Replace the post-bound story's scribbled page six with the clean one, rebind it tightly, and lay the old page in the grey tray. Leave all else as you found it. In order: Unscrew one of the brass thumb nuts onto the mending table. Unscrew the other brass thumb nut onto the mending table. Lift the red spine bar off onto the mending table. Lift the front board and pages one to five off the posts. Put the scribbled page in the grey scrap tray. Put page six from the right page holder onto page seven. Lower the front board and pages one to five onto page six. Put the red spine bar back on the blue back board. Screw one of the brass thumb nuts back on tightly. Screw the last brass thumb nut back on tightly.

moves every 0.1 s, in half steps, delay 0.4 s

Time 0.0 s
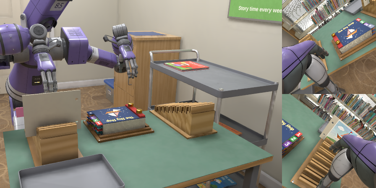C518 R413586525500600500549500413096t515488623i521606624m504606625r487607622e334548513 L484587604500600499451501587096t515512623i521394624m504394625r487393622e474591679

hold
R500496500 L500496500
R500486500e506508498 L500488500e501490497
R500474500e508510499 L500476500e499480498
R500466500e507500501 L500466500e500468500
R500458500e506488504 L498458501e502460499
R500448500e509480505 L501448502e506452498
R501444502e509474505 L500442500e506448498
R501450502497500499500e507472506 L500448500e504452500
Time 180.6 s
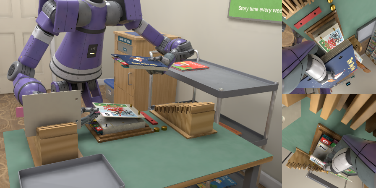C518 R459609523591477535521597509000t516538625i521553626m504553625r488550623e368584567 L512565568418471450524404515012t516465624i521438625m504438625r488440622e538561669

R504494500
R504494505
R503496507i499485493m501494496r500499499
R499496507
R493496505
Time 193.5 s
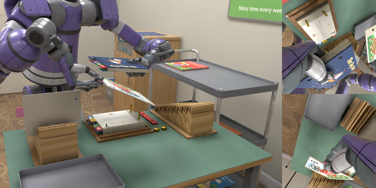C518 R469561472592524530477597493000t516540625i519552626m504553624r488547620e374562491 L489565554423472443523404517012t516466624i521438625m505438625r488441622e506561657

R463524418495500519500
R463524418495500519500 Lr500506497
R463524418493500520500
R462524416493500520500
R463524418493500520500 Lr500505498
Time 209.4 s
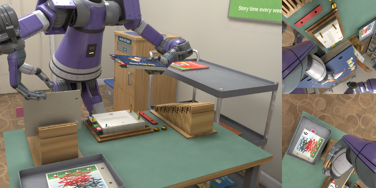C518 R433564452578557525446582482022t515529624i521565625m504566625r487566622e378537510 L510565569418472451524404515012t515465624i521438625m504438625r488440622e537561670

hold
hold
hold
L500500500500500500500
hold
Re514518498 Lr500504499
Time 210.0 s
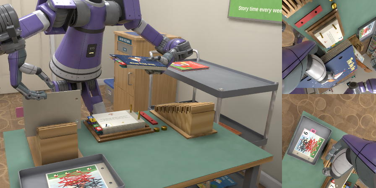C518 R433564452578557525446582482022t515529624i521565625m504566625r487566622e378537510 L510565569418472451524404515012t515465624i521438625m504438625r488440622e537561670

Re523530499
Re528530500
Re528526500 Lr500505498
Re523520499
hold
hold
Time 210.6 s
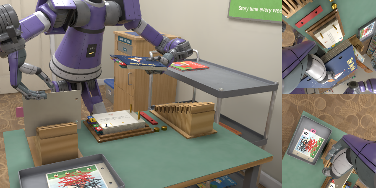C518 R433564452578557525446582482022t515529624i521565625m504566625r487566622e380540510 L510565569417472451524404515012t515465624i521438625m504438625r488440622e537561670

hold
hold
R498500501497498499500
R493498505490492496500e474502510
R487494512479484491500e447500519
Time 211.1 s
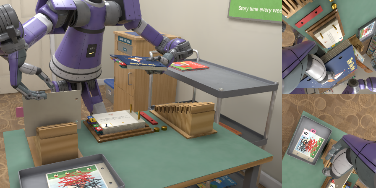C518 R433564452578557525446582482022t515529624i521565625m504566625r487566622e385544510 L510565569417472451524404515012t515465624i521438625m504438625r487440622e537561670

R481490518471474486500e424494531
R480490521465470484500e421496538
R480488521463468483500e430504541
R480490521463468483500
R479488523462466481500 Lr501505498
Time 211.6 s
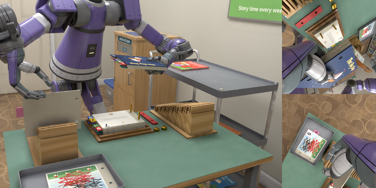C518 R431563453578557526452582468022t515528624i521565625m504566625r487566622e379544512 L510565569417472451524404515012t515465624i521438625m504438625r487440622e537561670

R479488523462466481500
R479490522465468482500
R480490519463468483500
R478490520463468483500 Lr501504499
R479490522463468483500
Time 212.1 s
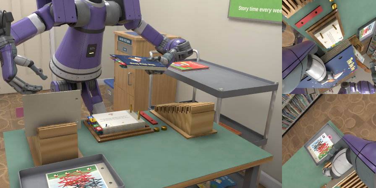C518 R426560459579554531480569430022t515528624i521565625m504566625r487566622e362547523 L510565569417472451524404515012t515465624i521438625m504438625r487440622e537561670

R479490523463468483500
R479490522462466481500 Lr500505498
R477492518462468481500 Lt500473488
R469500515466468479500
R451522502475476476500
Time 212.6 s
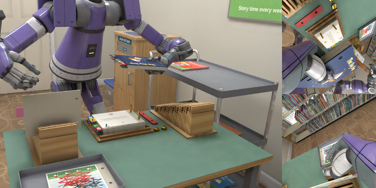C518 R420557465577552536514541410022t515528624i521565625m504566625r487566622e359558532 L510565569417472451524404515012t515465624i521438625m504438625r488440622e537561670

R435544488486484471500
R428562477499492470500
R436574474508498473500
R459588484511500478500
R481598495510500483500
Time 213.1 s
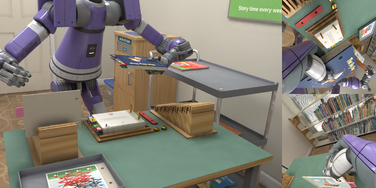C518 R410559468578547541542508410022t515528624i521565625m504566625r487566622e362566537 L510565569417472451524404515012t515465624i521438625m504438625r487440622e537561670

R494586500508500488500
R496566501505500491500
R498536501
hold
hold
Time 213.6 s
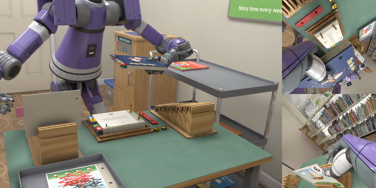C518 R399580464586526545545504411022t515528624i521565625m504566625r487566622e367567535 L510565569417472451524404515012t515465624i521438625m504438625r487440622e537561670

hold
hold
hold
hold
hold
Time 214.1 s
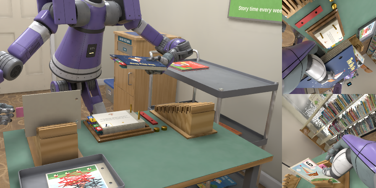C518 R399586464586523545545504411022t515528624i521565625m504566625r487566622e369567533 L510565569417472451524404515012t515465624i521438625m504438625r487440622e537561670

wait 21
Lm501508496
hold
hold
Lm500508497
hold
hold
hold
hold
R505506502503502497500t500502500i500498500m500498500r500498500
R510510504504502494500t501506499i500497500m500499500
R516512509504500494500t500502500i500498500
R519508510502500495500t500506499i500497499m500499500
R516504509t499498500i500501500
R512502508i500501500
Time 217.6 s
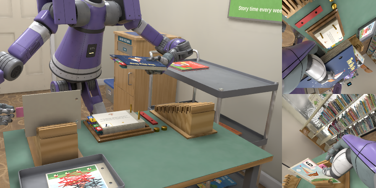C518 R399587465587521545545505411020t515529624i521564625m504565625r487565622e369567533 L510565569417472451524404515012t515465624i521438625m504438624r487440622e537561670

R508500503t500497501
R503500501
hold
hold
hold
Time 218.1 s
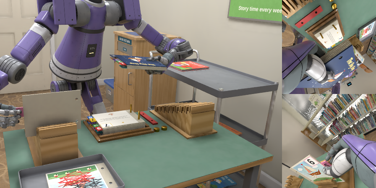C518 R403588467587518545545505411017t515531624i521563625m504564625r487564622e371571536 L510565569417472451524404515012t515465624i521438625m504438624r487440622e537561670

hold
Rt500506500i500496501m500496501r500495500
hold
Rt500506500i500495500m500495500r500494500
Rt500505499i500492499m500494499r500494500
Rt500505500m500494500r500494500
Rt500504500i500494500m500495500r500494500
Rt500499500i500499500m500495500
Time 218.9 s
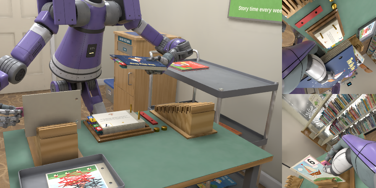C518 R403588467588518545545505411010t515535625i521560626m504560626r487560622e371572536 L510565569417472451524404515012t515465624i521438625m504438624r487440622e537561670

Rt500505498i500497499m500499499r500495500
Rt501514495i499493497m500497498
Rt503524490i499488495m500496497
Rt503524489i499487494m500494496 Lt500472487
Rt503523490i499486494m501493497
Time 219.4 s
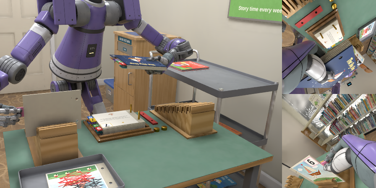C518 R403588467588518545545505411001t515538625i521554626m504554626r487552622e371572536 L510565569417472451524404515012t515465624i521438625m504438624r487440622e537561670

hold
Ri499485494
Rm500492496
hold
hold
hold
